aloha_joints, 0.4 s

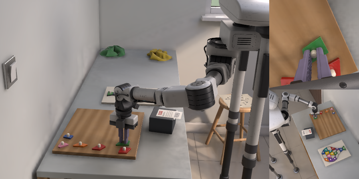R joints -74 92 104 118 95 76 66, 645 113 36, 0 0 -100, -93 36 0, 11. Torso joints 614. Base. Camera 579 1520 851, 2 -92 -38, -100 -2 2
[-1.285, 1.603, 1.823, 2.065, 1.662, 1.335, 1.157, 0.10, 0.614, 0.000, 0.000, 0.000]

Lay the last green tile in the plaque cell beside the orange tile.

[-1.289, 1.624, 1.795, 2.076, 1.631, 1.350, 1.160, 0.06, 0.614, 0.000, 0.000, 0.000]
